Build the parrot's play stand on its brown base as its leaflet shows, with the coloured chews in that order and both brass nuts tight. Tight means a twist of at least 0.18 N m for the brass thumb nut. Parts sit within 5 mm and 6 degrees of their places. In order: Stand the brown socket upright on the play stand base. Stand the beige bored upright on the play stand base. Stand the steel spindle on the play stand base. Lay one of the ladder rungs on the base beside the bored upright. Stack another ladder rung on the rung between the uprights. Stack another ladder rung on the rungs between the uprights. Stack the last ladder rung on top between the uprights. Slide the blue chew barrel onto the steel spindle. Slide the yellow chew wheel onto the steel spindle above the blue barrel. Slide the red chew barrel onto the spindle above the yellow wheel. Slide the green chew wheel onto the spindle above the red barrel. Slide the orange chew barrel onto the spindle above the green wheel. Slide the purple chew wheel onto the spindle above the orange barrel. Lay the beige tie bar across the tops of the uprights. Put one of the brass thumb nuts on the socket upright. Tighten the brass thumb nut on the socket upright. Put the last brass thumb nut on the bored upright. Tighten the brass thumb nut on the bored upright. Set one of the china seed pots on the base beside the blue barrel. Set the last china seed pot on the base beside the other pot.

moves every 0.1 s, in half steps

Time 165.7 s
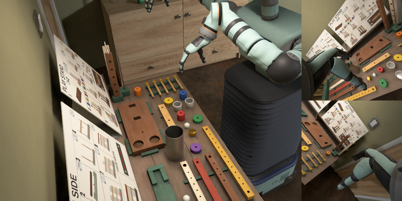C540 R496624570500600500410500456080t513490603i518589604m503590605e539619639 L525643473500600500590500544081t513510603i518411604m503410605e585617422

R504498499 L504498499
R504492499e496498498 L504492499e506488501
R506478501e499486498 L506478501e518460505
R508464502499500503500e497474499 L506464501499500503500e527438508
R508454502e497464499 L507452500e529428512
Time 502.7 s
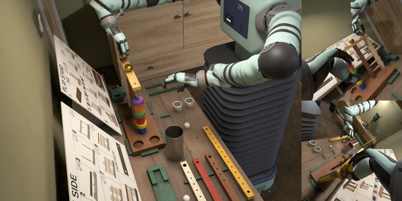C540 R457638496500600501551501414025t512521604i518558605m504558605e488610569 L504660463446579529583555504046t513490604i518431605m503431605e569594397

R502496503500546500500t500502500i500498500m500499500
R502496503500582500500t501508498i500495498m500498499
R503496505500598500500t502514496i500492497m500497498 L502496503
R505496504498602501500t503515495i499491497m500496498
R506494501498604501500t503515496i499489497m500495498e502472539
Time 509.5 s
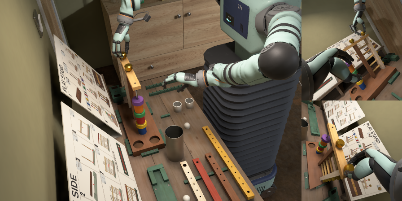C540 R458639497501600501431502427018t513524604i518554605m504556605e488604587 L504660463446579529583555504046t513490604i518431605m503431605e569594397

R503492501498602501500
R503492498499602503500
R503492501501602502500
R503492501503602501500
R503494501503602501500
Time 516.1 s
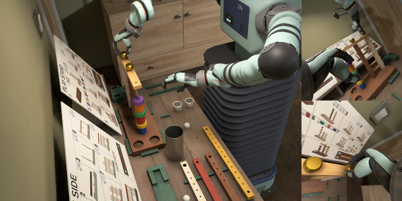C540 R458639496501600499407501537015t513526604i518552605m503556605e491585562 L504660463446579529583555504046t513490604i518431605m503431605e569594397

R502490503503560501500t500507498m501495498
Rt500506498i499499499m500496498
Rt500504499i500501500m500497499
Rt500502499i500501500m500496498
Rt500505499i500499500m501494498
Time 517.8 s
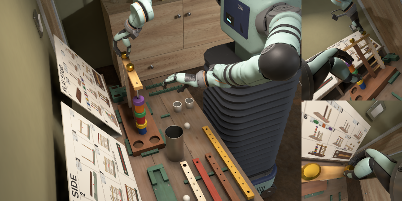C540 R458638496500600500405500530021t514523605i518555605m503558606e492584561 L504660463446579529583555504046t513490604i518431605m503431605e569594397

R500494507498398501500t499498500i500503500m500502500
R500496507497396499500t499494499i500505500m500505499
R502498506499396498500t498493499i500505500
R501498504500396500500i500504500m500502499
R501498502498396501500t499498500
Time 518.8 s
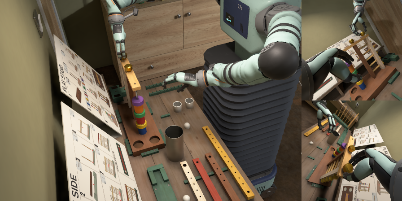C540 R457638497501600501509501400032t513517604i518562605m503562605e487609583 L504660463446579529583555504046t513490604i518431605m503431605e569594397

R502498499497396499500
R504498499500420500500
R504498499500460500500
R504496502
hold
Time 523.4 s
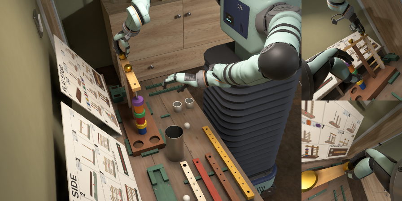C540 R457638496501600500420500560016t513525603i518556605m504553604e494581554 L504660463446579529583555504046t513490604i518431605m503431605e569594397

R502494503500454500500t500499500i500501500m500501500
R502494503500416500500
R502494506497400499500t499499500i500501500m500502500
R502494506497396499500t499498500i500502500m500503500
R502496506498396501500t499496500i500504500m500505500
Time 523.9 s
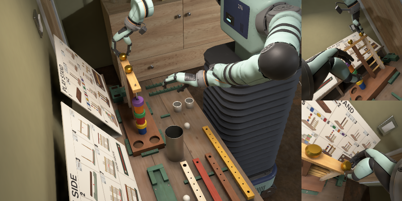C540 R458638496501600501400501492022t513522604i518559606m504555605e489590573 L504660463446579529583555504046t513490604i518431605m503431605e568594397

R502496503498396501500
R501496502499394498500t500498500
R501498502499394498500m500502500
R499498503497396499500i500499500m500502500
R499498503497396499500
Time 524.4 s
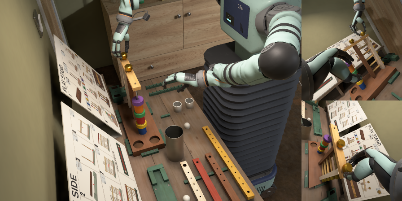C540 R458638496500600502444502417029t512519604i518562606m504559605e488604587 L504660463446579529583555504046t513490604i518431605m503431605e569594397

R499498503497396499500t500499500
R501498502497396499500
R503498501499396498500
R503498501500402500500
R503498501498440501500
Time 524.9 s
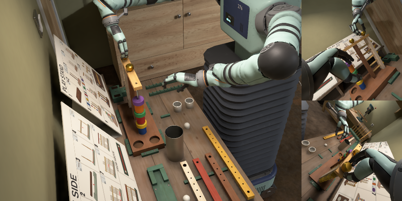C540 R457638497500600500545500411030t512519604i518562606m504561605e487609572 L504660463446579529583555504046t513490604i518431605m503431605e568594397

R503496501498480501500
hold
Rt501499501m500501501
hold
hold
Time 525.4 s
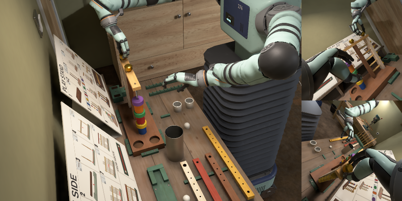C540 R457638496500600499553500415031t513518604i518561606m504561605e488609570 L504660463446579529583555504046t513490604i518431605m503431605e569594397

hold
hold
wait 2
R502498503
hold
hold
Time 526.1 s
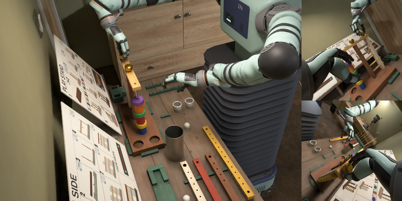C540 R457638496499600500553500415031t513517605i518561606m504562606e488609570 L504660463446579529583555504046t513490604i518431605m503431605e569594397

R502498503502500499500t500503500i500496500m500497500
R502500503502502499500t500506500i500494500m500494500
R502498503500504500500i500494500
R502498503500512500500t500501500i500498500m500499500
R502496503500548500500t500506498i500495498m500499499
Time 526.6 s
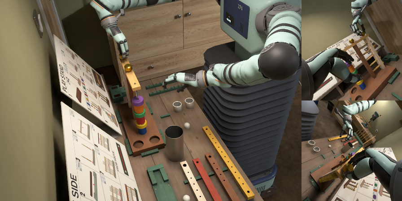C540 R457638496500600501549500413024t513521605i518557606m504557606e488609571 L504660463446579529583555504046t513490604i518431605m503431605e569594397

R502496503501588502500t501512496i500492497m500497498
R505496504500606500500t501516495i499490497m500495498
R505494504497608499500t502513496i499492498e503478558
R506492501498608501500t502513497i499491498m500494498
R504492499498608501500m500493498
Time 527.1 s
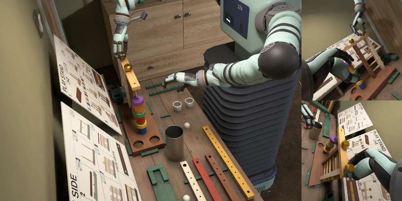C540 R458639497501600502450502413018t512525604i518554605m504557605e488605587 L504660463446579529583555504046t513490604i518431605m503431605e569594397

R503492498498608501500
R503492501500610500500
R503492501501610502500
R502492499501608502500
R502494499501608502500
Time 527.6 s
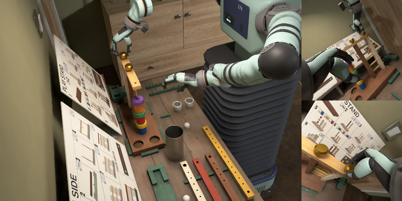C540 R458639496502600499400502498017t512525604i517554605m503556605e488590574 L504660463446579529583555504046t513490604i518431605m503431605e569594397

R503494501502610503500
R504494502504608502500
R503492501503600501500t503515496i500491498m500493498
R503492501501562502500
R502492503501522502500
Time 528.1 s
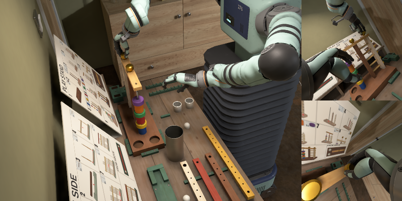C540 R458639496500600499428501570016t513525604i518553605m503555605e496580551 L504660463446579529583555504046t513490604i518431605m503431605e569594397

Rt501511497i499493498m500495498
Rt500506498i499496499m500497499
R502494503500500500500t500505499i499497499m500498499
Rt500504499i500498499
hold
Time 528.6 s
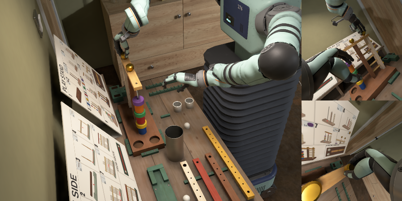C540 R458639496500600499429501570019t513524604i518554605m503556605e496580550 L504660463446579529583555504046t513490604i518431605m503431605e569594397

R502494503t500502500i500499500m500499500
R503494505500496500500t500501500i500499500m500499500
R503494505500468500500t500499500i500501500m500501500
R502496506500426500500t500499500i500501500m500502500
R502496506499400498500t500498500i500502500m500503500e461544596
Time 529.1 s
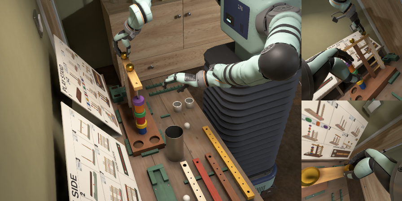C540 R458639496500600500412500548022t513522605i518555606m503557606e493581557 L504660463446579529583555504046t513490604i518431605m503431605e569594397

R502496506497392499500t500497500i500503500m500503500
R501496504497392499500t499495500i500507500m500504500
R501496504497392499500
R502498503498390501500t500498500
R502498503498390501500i500501500
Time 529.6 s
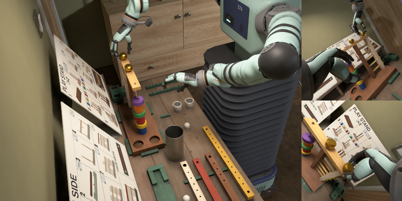C540 R458638496500600501419501441033t513517605i518562606m503562606e488597582 L504660463446579529583555504046t513490604i518431605m503431605e569594397

R501498502499390498500
R499498503499390498500i500499500
R499498503497390499500
R500498500496390498500
R500498500498392497500
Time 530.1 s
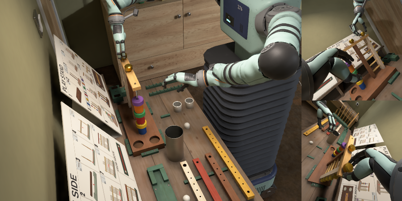C540 R457638497500600501509501400033t513517605i518562606m503562606e487609583 L504660463446579529583555504046t513490604i518431605m503431605e569594397

R502498499499392498500
R504498499498418501500
R504498499498462501500
hold
hold
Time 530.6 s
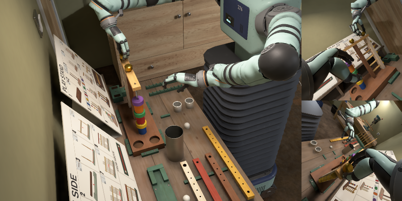C540 R457639496500600500554500416032t513517605i518562606m503562606e487609570 L504660463446579529583555504046t513490604i518431605m503431605e569594397

hold
hold
hold
R503496501
hold
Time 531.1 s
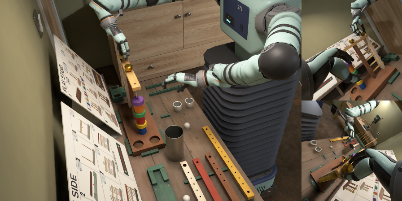C540 R457638496500600500554500416033t513517605i518562606m503562606e487609569 L504660463446579529583555504046t513490604i518431605m503431605e569594397

hold
hold
R501496502500502500500t500505500i500495500m501495500
R501496502502506499500t500506500i500494500m501494500
R503496501500506500500t500506500i500494500m500494500
R504496502500512500500t500503499i500497499m500499499
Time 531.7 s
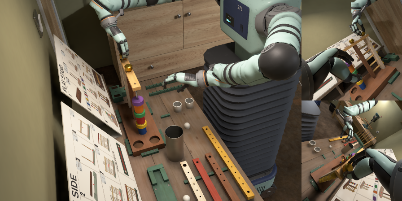C540 R457638496500600501550500413024t513520605i518557606m503557606e487609570 L504660463446579529583555504046t513490604i518431605m503431605e569594397

R502496503500548500500t501509497i500494498m500498498
R502496503501588502500t501515495i499490497m500496498
R503494505500606500500t502516495i499490497
R505492504498608501500t502515496i499490497m500494498
R506492501498608501500
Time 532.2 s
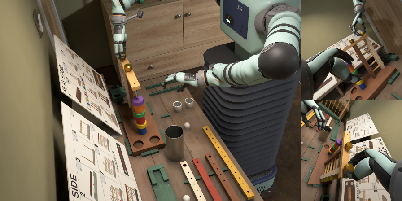C540 R457639496501600502468502405020t512524604i518555605m503557605e487606586 L504660464446579529583555504046t513490604i518431605m503431605e569594397

R506492498498608501500
R504492499498608501500
R503494501498610501500
R503494501501610502500
R503492501501610502500
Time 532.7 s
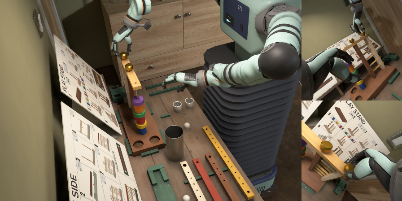C540 R458639496502600500405502468019t512524604i517555605m503557605e488592578 L504660463446579529583555504046t513490604i518431605m503431605e569594397

R500492500501608502500
R500494500502608503500
R503494501504610502500
R502492503503602501500
R501490502501562502500
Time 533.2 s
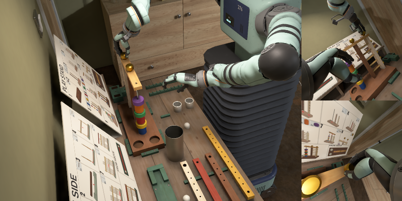C540 R458639496501600499423502563018t512524604i517554605m503556605e495580552 L504660463446579529583555504046t513490604i518431605m503431605e569594397

R502490503501522502500
hold
hold
R502494503
hold
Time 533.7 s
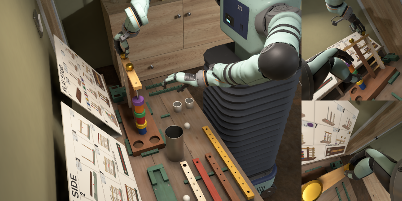C540 R458638496500600499429501571018t512524604i517554605m503556605e497579549 L504660463446579529583555504046t513490604i518431605m503431605e569594397

Rt502511497i500493498
Rt501505499i500497499m500498499
R502494503500494500500t500499500i500501500m500501500
R502494506500460500500t500499500
R502496506500418500500t500499500i500501500m500502500e465528581
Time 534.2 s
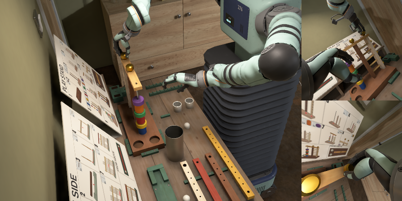C540 R458638495501600500421501561022t513522604i518556605m503557605e495580553 L504660463446579529583555504046t513490604i518431605m503431605e569594397

R502494506498396501500t499499500i500502500m500502500
R502494506497392499500t499497500i500503500m500503500
R503498505497390499500i500503500m500503500
R502498503497390499500m500501500
R499498503498390501500
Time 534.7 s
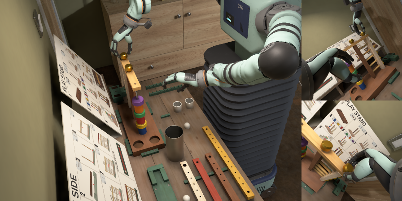C540 R458638496501600501410501456029t512519604i518560605m503561605e488593579 L504660463446579529583555504046t513490604i518431605m503431605e569594397

R499498503498390501500
R501498504499390498500
R501496504499390498500
R501496502497390499500
R500498500497390499500
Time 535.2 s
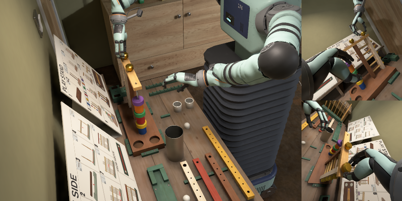C540 R457638497500600502492502400029t512519604i518560605m503561605e488606585 L504660463446579529583555504046t513490604i518431605m503431605e568594397

R500498500499392498500
R502498499499394498500
R503498498497428499500
R504498499498470501500
Ri500499500
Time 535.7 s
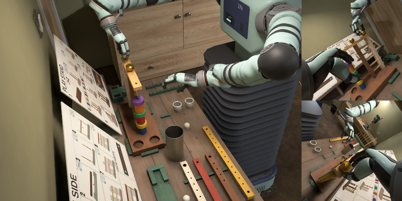C540 R457638496500600500554500416030t512519604i518561605m503561605e488608569 L504660463446579529583555504046t513490604i518431605m503431605e568594397

hold
hold
hold
Rt500499500i500501500
hold
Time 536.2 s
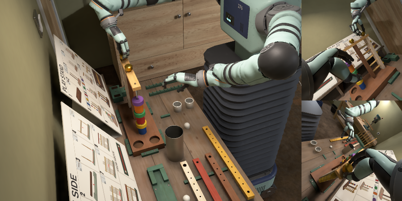C540 R457638496500600500553500415030t512518604i518560605m503561605e488608569 L504660463446579529583555504046t513490604i518431605m503431605e568594397

R504496502m500501500
Ri500501500
R502496503500502500500t500504500i500496500m500496500
R501498504500504500500
R501498504499504498500t500504500i500496500m500495500
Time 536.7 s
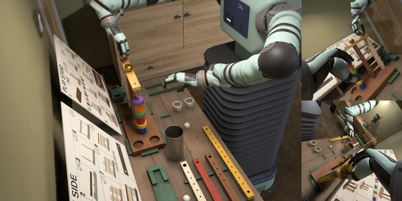C540 R457638496500600500552500414026t512520604i518559605m503558605e488608570 L504660463446579529583555504046t513490604i518431605m503431605e568594397

R499498503499504498500t501500500i500499500
R501498502500522500500t501505499i500496499m500499499
R502498503501562502500t501512497i500493498m501498499
R503496505501594502500t501515496i500491497m501497498
R506494506500604500500t502515496i499491498m500496499
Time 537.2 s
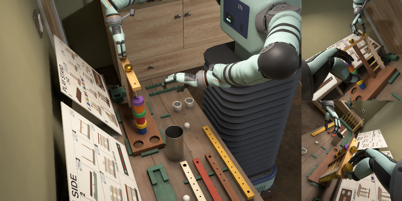C540 R457639496500600502502502400022t511523604i518557605m504557605e487608581 L504660463446579529583555504046t513490604i518431605m503431605e569594397

R507494503497606499500m500495499
R504494499498608501500i499490498m500494499
R504494499498608501500t503513497i499489497
R504492499498608501500
R503492498498608501500
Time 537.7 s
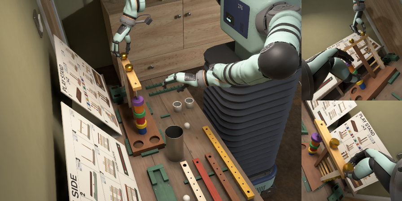C540 R458639496502600500416501445020t512523604i518557605m503556605e488596585 L504660463446579529583555504046t513490604i518431605m503431605e568594397

R502492499499608503500
R503494501501608502500
R503494501503608501500
R502492499504608502500
R501492502504608502500
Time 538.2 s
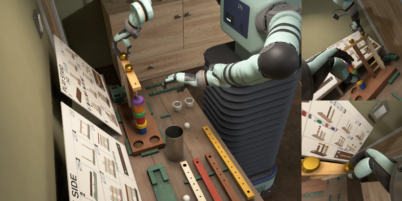C540 R458639496501600499409501542018t512524604i518556605m503555605e492583562 L504660463446579529583555504046t513490604i518431605m503431605e568594397

R501492502502592503500
R503490501501550502500
Rt503514496i500489497m500495498
Rt503510497i500492498m500496498
Rm500497499
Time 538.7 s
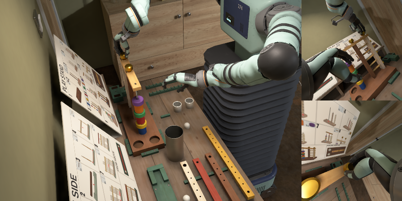C540 R458639496500600499427501569018t513524604i518555605m503554605e496579550 L504660463446579529583555504046t513490604i518431605m503431605e568594397

hold
hold
R502494503500498500500t501508498i499495499m500498499
R502494503500490500500t500503500i500498500m500499500
R501496504500452500500t500499500i500501500m500501500
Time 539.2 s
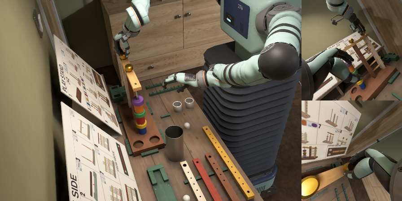C540 R458638495500600500422500562020t513523604i518556605m503555605e496579551 L504660463446579529583555504046t513490604i518431605m503431605e568594397

R502496506500414500500t500499500m500501500
R503494508498396501500t500499500i500501500m500502500
R502494506497392499500t500498500i500502500m500503500
R501496504497392499500t500497500i500503500m500504500
R501498504498390501500t499497499i500502499
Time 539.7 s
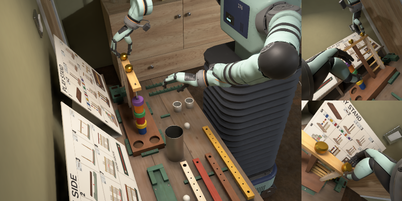C540 R458638496501600500405501470028t513519604i518560605m503559605e489589575 L504660463446579529583555504046t513490604i518431605m503431605e568594397

R502498503498390501500t500499500
R501498504499392498500t500499500m500501500
R499498503499392498500m500501500
R499498503497392499500
R499498503497392499500i500499501
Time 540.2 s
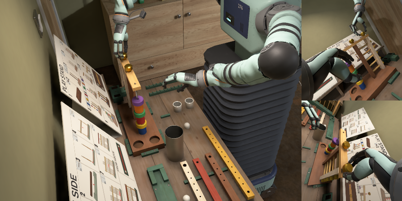C540 R458638497500600502466502406030t513518604i518561605m503561605e488603587 L504660463446579529583555504046t513490604i518431605m503431605e568594397

R501498502497392499500i500500501
R500498500499392498500
R502498499499398498500
R504498499497436499500
R504498499500478500500m500501500
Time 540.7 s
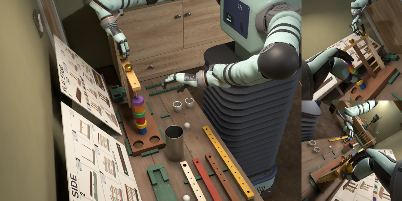C540 R457638496500600499553499415030t513518604i518561606m503561605e488608571 L504660463446579529583555504046t513490604i518431605m503431605e568594397

hold
Rt500499500
hold
hold
Ri499500500
R502498503
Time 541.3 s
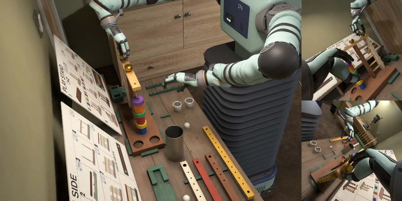C540 R457638496500600500553500415032t513517604i518561606m503562605e488608569 L504660463446579529583555504046t513490604i518431605m503431605e568594397

Rt500503500i500496500m501497500
R501498504t500505500i500494500m501495500
R501498504500502500500i500494500m500495500
R501498504500504500500t500504500i500499500m500495500
R502498503498512501500i500497499m500499500
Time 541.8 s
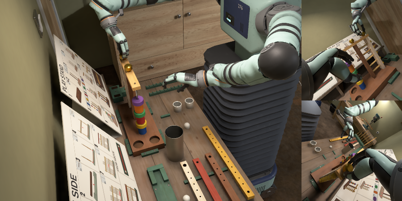C540 R457638496500600500551500414024t513520605i518557606m503557606e488608570 L504660463446579529583555504046t513490604i518431605m503431605e568594397

R502498503501550502500t500509498i500493498m500498499
R502496503501588502500t501514496i499489497m500496498
R505496504498604501500t502514496m500495498
R507494503497608499500t503514496i499489497m500493498
R506492501497610499500
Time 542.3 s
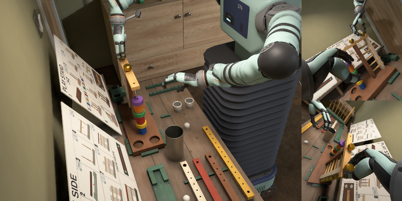C540 R457639497500600502488502401019t512524604i517555605m503557605e488605586 L504660463446579529583555504046t513490604i518431605m503431605e569594397

R504492499498608501500e501454502
R504494499498608501500
R503494498498610501500
R502492499501610502500
R503492501501608502500
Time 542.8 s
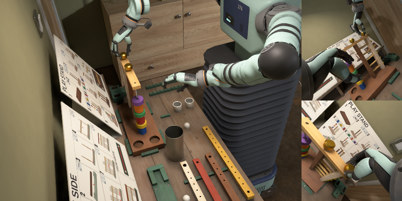C540 R458639496501600500405501468018t513524604i518554605m503555605e488591579 L504660463446579529583555504046t513490604i518431605m503431605e569594397

R503492501501608502500
R503494501503610501500
R501494502504610502500
R501492502504602502500
R503492501501564502500
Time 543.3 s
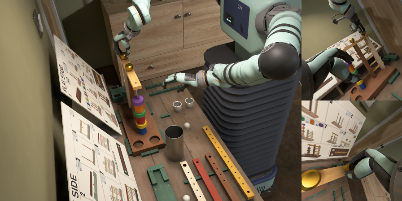C540 R457639496501600500423501563017t513524604i518553605m503555605e495580552 L504660463446579529583555504046t513490604i518431605m503431605e569594397

hold
R502492506
R502492506501500502500
hold
hold
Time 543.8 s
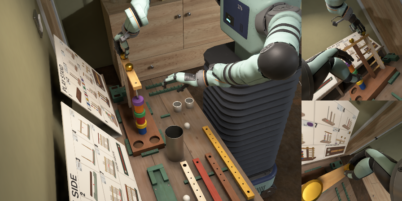C540 R457639496500600500429500570017t513524604i518553605m503555605e497579549 L504660463446579529583555504046t513490604i518431605m503431605e569594397

R502494503500498500500t500508498i500495499m500497499
R502494503500490500500t500501500i500499500m500499500
R502496506500452500500t500499500i500501500m500501500
R502496506499412498500t500499500i500501500m500502500
R502494506497394499500t500499500i500502500m500503500
